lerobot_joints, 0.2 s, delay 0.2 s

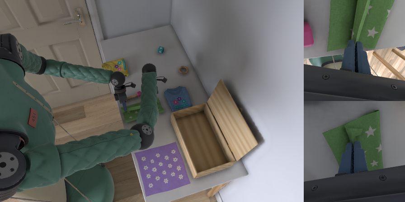R joints 57 -8 -94 60 -128 103 -107, 690 222 815, 0 -48 -88, 0 -88 48, 2. L joints -6 37 -21 116 56 -79 30, 501 219 816, 1 -48 -88, 0 -88 48, 2. Torso joints 891. Base. Camera 451 -537 2155, 14 49 -86, 96 -29 -1
{"right_j1.pos": 56.9, "right_j2.pos": -8.1, "right_j3.pos": -94.0, "right_j4.pos": 59.8, "right_j5.pos": -128.0, "right_j6.pos": 102.5, "right_j7.pos": -106.8, "right_grip.pos": 2, "left_j1.pos": -6.5, "left_j2.pos": 37.1, "left_j3.pos": -20.5, "left_j4.pos": 116.5, "left_j5.pos": 55.5, "left_j6.pos": -78.7, "left_j7.pos": 29.6, "left_grip.pos": 2, "t1.pos": 891.0, "forward.pos": 0.0, "left.pos": 0.0, "turn_left.pos": 0.0}

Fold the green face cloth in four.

{"right_j1.pos": 56.7, "right_j2.pos": -9.0, "right_j3.pos": -95.1, "right_j4.pos": 57.9, "right_j5.pos": -128.4, "right_j6.pos": 102.2, "right_j7.pos": -107.4, "right_grip.pos": 5, "left_j1.pos": -6.9, "left_j2.pos": 36.8, "left_j3.pos": -20.3, "left_j4.pos": 115.1, "left_j5.pos": 56.7, "left_j6.pos": -77.2, "left_j7.pos": 27.9, "left_grip.pos": 5, "t1.pos": 891.1, "forward.pos": 0.0, "left.pos": -0.2, "turn_left.pos": 0.0}
